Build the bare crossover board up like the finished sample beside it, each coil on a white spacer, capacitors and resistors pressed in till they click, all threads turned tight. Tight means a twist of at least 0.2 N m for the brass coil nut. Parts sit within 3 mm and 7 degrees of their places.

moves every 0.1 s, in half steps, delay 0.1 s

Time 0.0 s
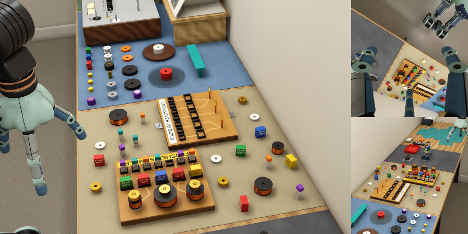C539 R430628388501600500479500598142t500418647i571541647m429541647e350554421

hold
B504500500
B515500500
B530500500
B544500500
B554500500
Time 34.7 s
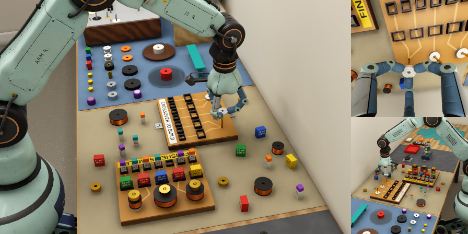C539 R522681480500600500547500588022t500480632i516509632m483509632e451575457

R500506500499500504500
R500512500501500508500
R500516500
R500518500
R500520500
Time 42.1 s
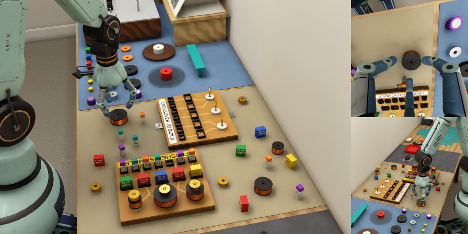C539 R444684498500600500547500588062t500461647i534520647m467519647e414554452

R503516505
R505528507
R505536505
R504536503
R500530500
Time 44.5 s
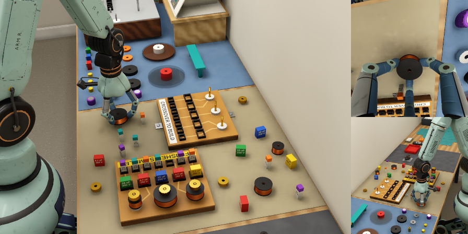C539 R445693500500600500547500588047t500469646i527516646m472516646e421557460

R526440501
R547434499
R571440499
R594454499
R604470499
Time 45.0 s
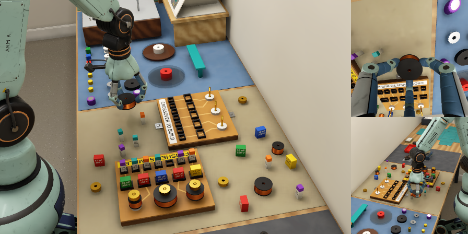C539 R455678499500600500547500588047t500469646i527516646m472516646e416554452

R610482498
R612490498500500498500
R612496498
R610498498
R608498498
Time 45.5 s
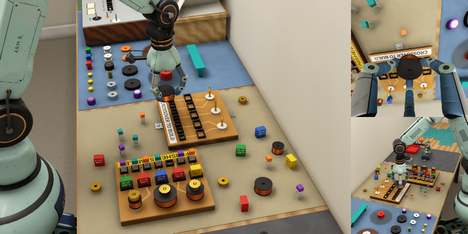C539 R485673499500600500547500588047t500469646i527516646m472516646e428560458

R604500497
R594500497
R578500498
R563502499
R545504500
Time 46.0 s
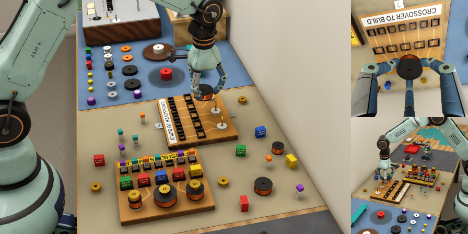C539 R511674498500600500547500588047t500469646i527516646m472516646e444570462

R528506501
R512506500
hold
R500500500
hold
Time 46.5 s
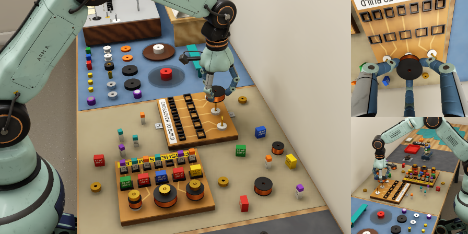C539 R518675498500600500547500588047t500469646i527516646m472516646e448574464

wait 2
R500504498500500502500
R502510498
R502514498500500502500
R500516500
R500522500
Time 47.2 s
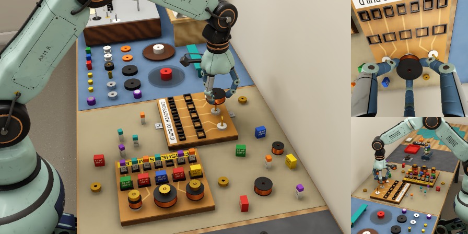C539 R519678498499600500547501588047t500469646i527516646m472516646e449576464

R500528500
R500530500
R500526500
R500520502
R500514502
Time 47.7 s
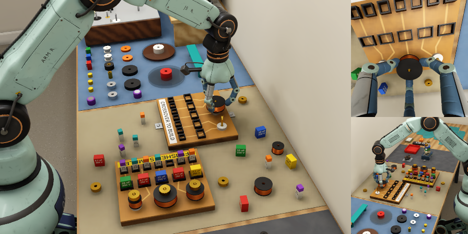C539 R519685498499600500547501588047t500468646i527516646m472516646e452578465

R500508500
R500504500
hold
R500500502
hold
hold
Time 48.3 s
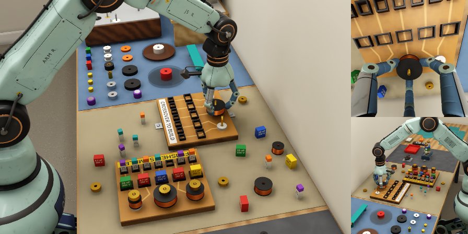C539 R519687498499600500547501588047t500468646i527516646m472516646e453579465

R500498500
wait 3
R500500500t500510497i488493496m512492496
Rt500502500i498499500m502499500
Rt500498500i501501500m499501500
Rt500496500i503502500m497502500
Rt500495500i504502500m496503500
Rt500496500i504502500m496503500
Rm498501500
hold
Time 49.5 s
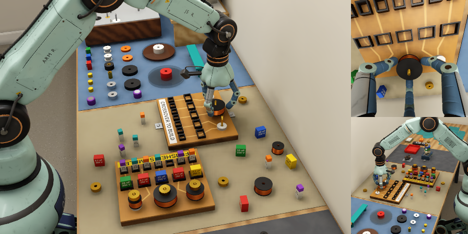C539 R519687498499600500547501588058t500463647i532518647m467519647e453579465

R500496500
R500488500
R498474500
R498458498
R505452485
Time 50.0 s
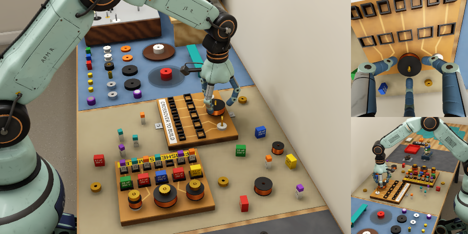C539 R519683497499600500547501588060t500462647i533519647m467519647e452578465

R516462456
R525478431
R531490412
R532498404
R533500400
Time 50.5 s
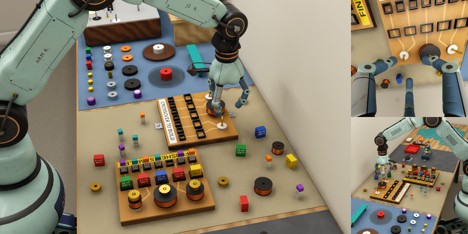C539 R524676481499600500547500588060t500462647i533519647m467519647e450575458

R533500400
R533500400500500498500
R533502400
R535500401
R534502405
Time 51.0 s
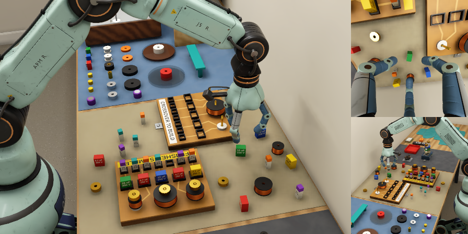C539 R533676454500600501547500588060t500462647i533519647m467519647e454576448

R532502404
R529504410
R527508422
R522516435
R516524456
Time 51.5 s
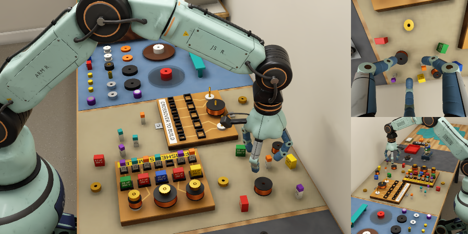C539 R541677430500600500547500588060t500462647i533519647m467519647e460582438

R508528477
R504526491
R500518498
hold
hold
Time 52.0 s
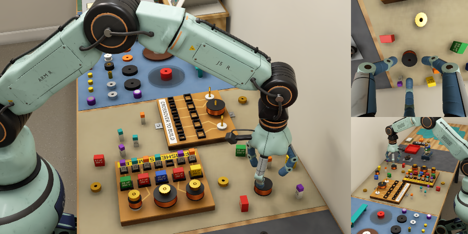C539 R543683425500600500547500588060t500462647i533519647m467519647e464587435

hold
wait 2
R500508500t500502500i498499500m502499500
R500516500t500506498i493496498m507496498
R500528500t500504500i496498500m504498500
R500538502t500506499i493497499m507496499
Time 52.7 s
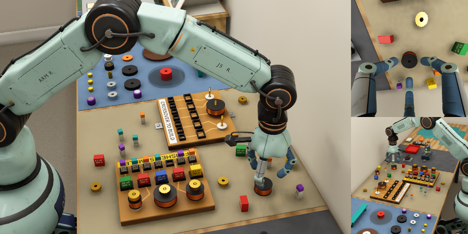C539 R543686425500600500547500588052t500465646i530517646m470517646e464587435

R498538502t500499501i501501501m500501501
R500530500t500499501i501501501m499501501
R498522500
R500514500
hold
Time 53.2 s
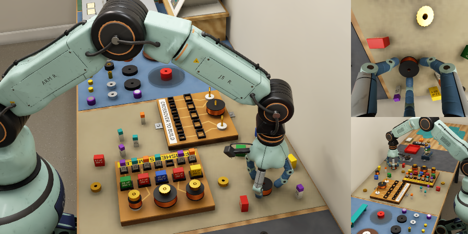C539 R543694425500600500547500588051t500466647i529517647m471517647e467590435

hold
R500500500
hold
Rt500506500i495497500m505497500
hold
Rt500506500i495497500m505497500
Rt500501500i495497500m505497500
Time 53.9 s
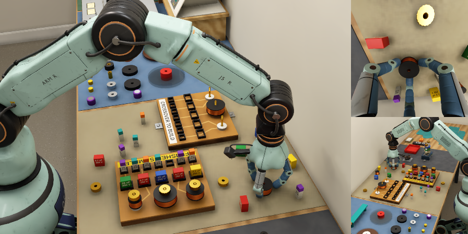C539 R543694425500600500547500588042t500470647i525515647m475515647e467591435

Rt500500499i499499499m505497499
Rm503498499
Rt500509497i491495496m508495496
Rt500515496i484491494m513492494
R500498500t500517494i481490492m517491492
R500490500t500513495i485491493m515491493
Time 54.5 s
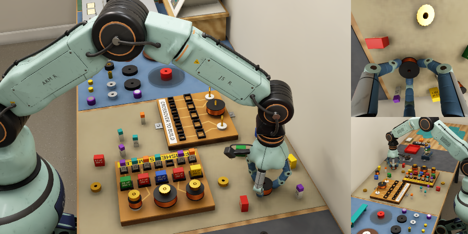C539 R543694425500600500547500588036t500473647i523514646m478513647e467591435

R500478502i485491494
R497462508t500512496
R495452515
R489444537t500514495i483490492m517490492
R483444558t500516494i481489491m519489491
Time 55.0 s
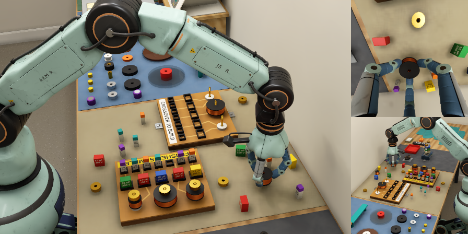C539 R542686428500600500547500588036t500473647i523513646m478513647e464587436

R475450579t500518493i479488489m521488489
R471462592t500517493
R472472598
R472480598m521487489
R469488604
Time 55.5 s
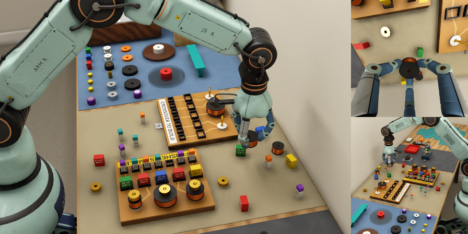C539 R535675451500600500547500588036t500473647i523513646m479513646e456578445

R469492602
R469496602
R469498602
R469498602
R469498602
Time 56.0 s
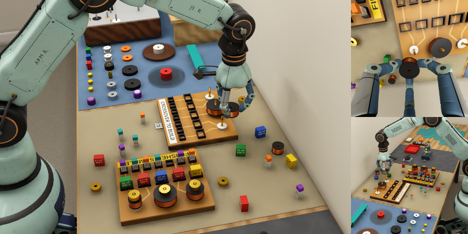C539 R526674479500600500547500588036t500473647i523513646m478513646e451575456

R469500600
R469500600
R473498591
R477498579
R482502564
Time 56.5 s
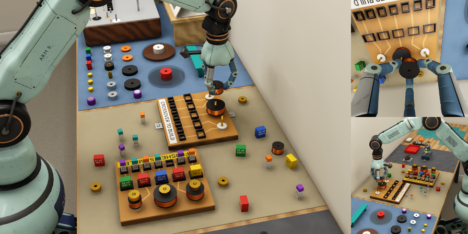C539 R519674505500600500547500588036t500473647i523513646m478513646e449576466

R485504548
R490506533
R495508517
R497506508
hold
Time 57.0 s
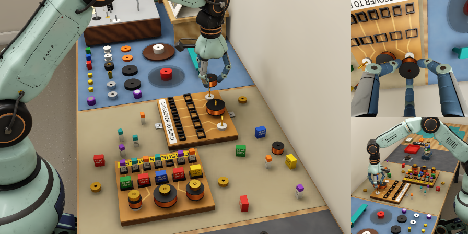C539 R516675515500600500547500588036t500473647i523513646m478513646e449578471

hold
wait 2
R500506500
R498512500
R498516500500500502500
R500518500
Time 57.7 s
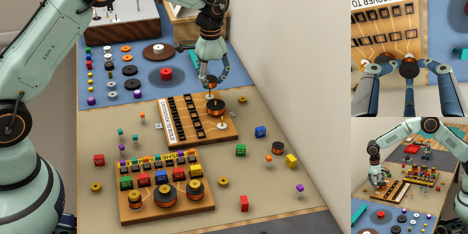C539 R515677515500600500547500588036t500473647i523513646m478513646e449579472

R500524500
R500528500
R500530500
R500528500
R500522500
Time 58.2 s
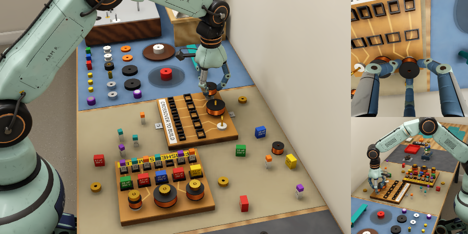C539 R515684515499600500547500588036t500473647i523513646m478513646e451582473

R500514500
R498508500
R498504500
R500502500
Ri479489490
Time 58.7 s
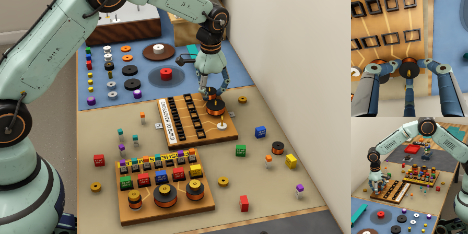C539 R515688515499600500547500588036t500473647i522514646m478513646e452583473

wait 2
Rt500509497i489494496m511493495
Rt500499500i500499500m501500500
Rt500498500i502501500m498501500
Rt500496500i503502500m497502500
Rt500495500i504503500m494503500
Ri504502500
Rt500499500i502501500
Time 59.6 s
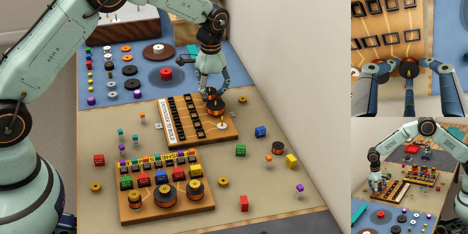C539 R515688515499600500547500588047t500467647i527516647m474515647e452583473

Rm499500500
R500494500
R500482500
R500466498
R503450496500502500500
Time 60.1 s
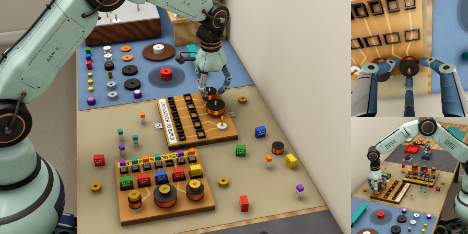C539 R515685515499600500547500588049t500467647i528517647m471516647e452582473

R516450481500506500500
R537466452500512498500
R554482429500520498500
R562494418500528498500
R567500413501534496500
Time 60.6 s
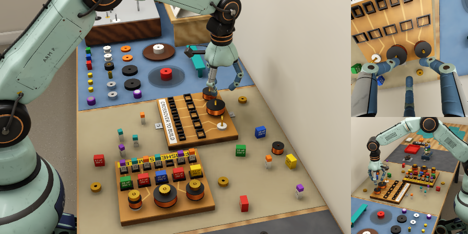C539 R524676504500600501557499582049t500467647i528517647m471516647e452579468

R567500411499536496500
R567500411501536496500
R567500411501536494500
R567502413501536494500
R567502413501536496500
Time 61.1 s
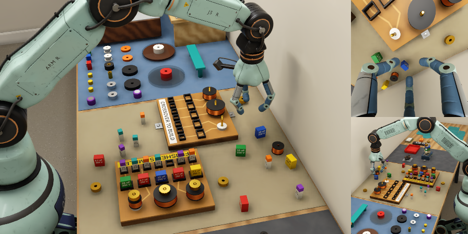C539 R542676479504600501581496559049t500467647i528517647m471516647e460584459

R562506416501532496500
R556508427501524496500
R543516445501516496500
R529528463500508498500
R516530479500504500500
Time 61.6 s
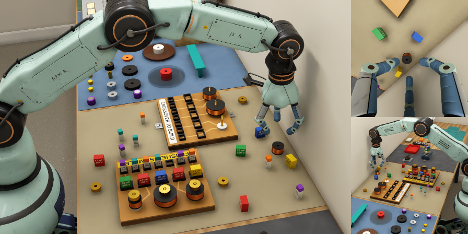C539 R557679460507600501592493538049t500467647i528517647m471516647e469594450

R505526493
R500518500
hold
hold
hold
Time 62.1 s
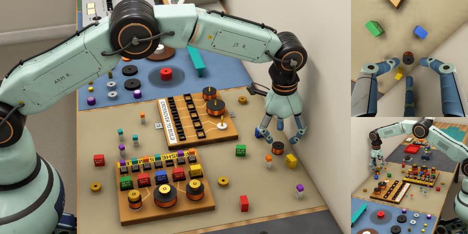C539 R558684458507600501593493537049t500467647i528517647m471516647e471598449

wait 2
R500508500t500503499i498498499m503499499
R500516500t500508498i491494497m510495497
R498528500t500503499i497498499m503498499
R498536500t500507498i491495497m509495497
R498536500500500498500t500501500i499500500m501499500
